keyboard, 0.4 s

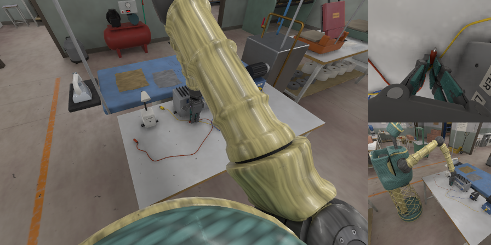R 63 714 695, 0 100 0, -29 0 96, 11. Base. Head -26 47. Camera 737, 0 73 68, 100 0 0

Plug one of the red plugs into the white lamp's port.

> r6 i1 e1 x11
